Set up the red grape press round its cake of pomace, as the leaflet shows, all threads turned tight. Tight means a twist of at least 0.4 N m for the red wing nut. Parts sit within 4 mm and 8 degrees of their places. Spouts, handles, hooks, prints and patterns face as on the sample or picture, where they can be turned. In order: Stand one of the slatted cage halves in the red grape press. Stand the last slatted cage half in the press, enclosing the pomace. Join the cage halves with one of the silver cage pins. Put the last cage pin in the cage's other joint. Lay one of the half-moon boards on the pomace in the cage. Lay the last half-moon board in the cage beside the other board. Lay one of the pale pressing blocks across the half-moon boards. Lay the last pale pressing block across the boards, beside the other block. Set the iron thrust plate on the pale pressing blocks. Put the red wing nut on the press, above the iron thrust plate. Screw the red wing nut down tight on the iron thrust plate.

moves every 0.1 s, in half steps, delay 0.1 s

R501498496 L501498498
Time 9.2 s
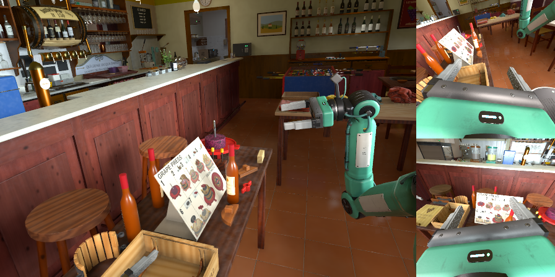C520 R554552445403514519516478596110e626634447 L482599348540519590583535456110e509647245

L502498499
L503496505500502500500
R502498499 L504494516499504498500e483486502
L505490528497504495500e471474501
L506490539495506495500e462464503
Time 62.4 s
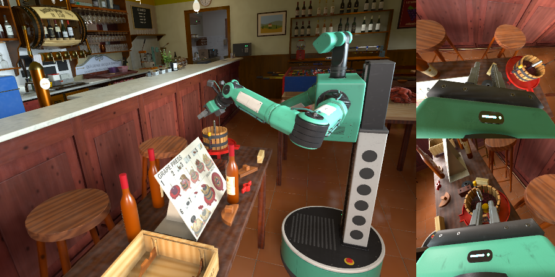C520 R507597650453556432418500557015e608619704 L486577547433558548558500582027e576564447

R503504503
R504504501
R504502501
R502502501
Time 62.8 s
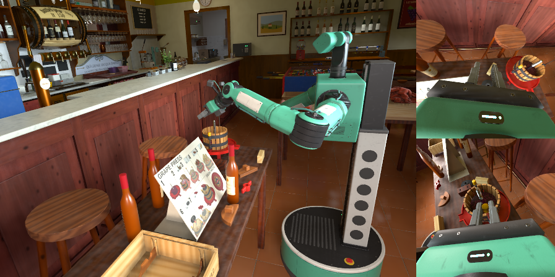C520 R507598650453556432418500557015e608619704 L486577547433558548558500582027e576564447

R502504501
R502508501
R504508501
R503508503
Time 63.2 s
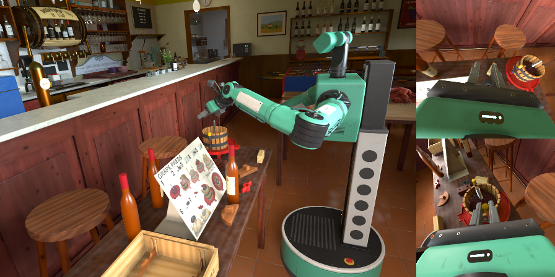C520 R506600650453556432418500557015e609620704 L486577547433558548558500582027e576564447

R504508501
R502510501
R502510501
R504510501
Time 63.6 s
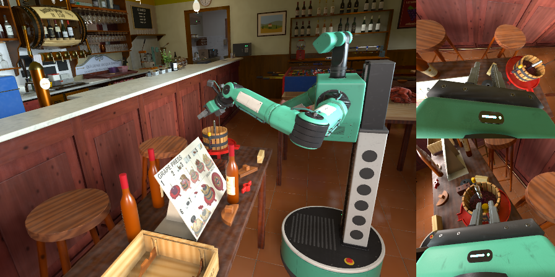C520 R506602650452556432418499557015e609621703 L486577547433558547558500582027e576564447

R504508501
R504508501
R502508501
R502510501
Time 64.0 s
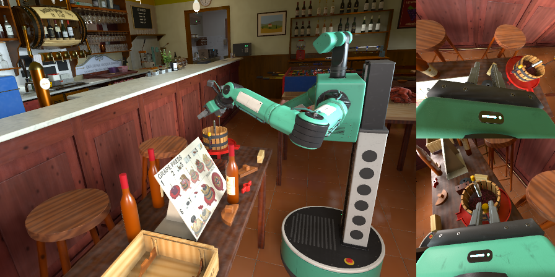C520 R507605650453556432418500557015e610623703 L486577547433558547558500582027e576564447

R502510501
R502508501
R504508501
R504510501
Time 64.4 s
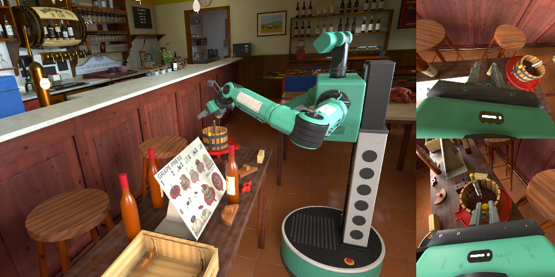C520 R506607650453556432418500557015e611623703 L486577547433558548558500582027e576564447

R504510501
R502508501
R502508501
R502508501
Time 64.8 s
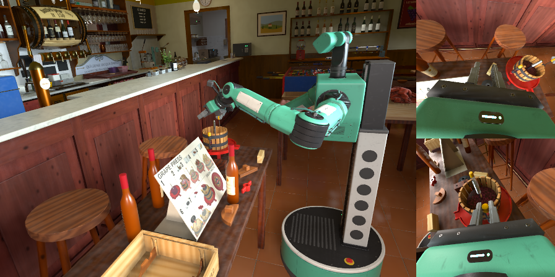C520 R506609650453556432418500557015e612625703 L486577547433558547558500582027e576564447

R504510501
R504510501
R502510501
R502508501
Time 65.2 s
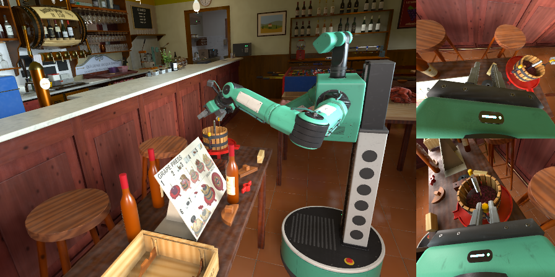C520 R506611650453556432418500557015e612626703 L486577547433558548558500582027e576564447

R502508501
R503508503
R503510503
R504510501
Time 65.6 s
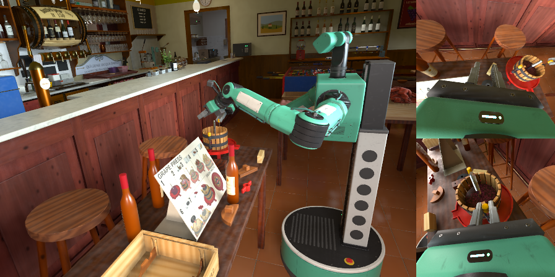C520 R506614650453556432418500557015e613627703 L486577547433558548558500582027e576564447

R502508501
R502508501e499508489
R502508501
R504510501
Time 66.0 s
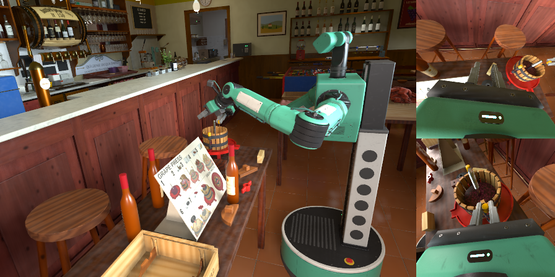C520 R506616650453556432418500557015e614628702 L486577547433558548558500582027e576564447

R503508503
R504508501
R502508501
R502510501
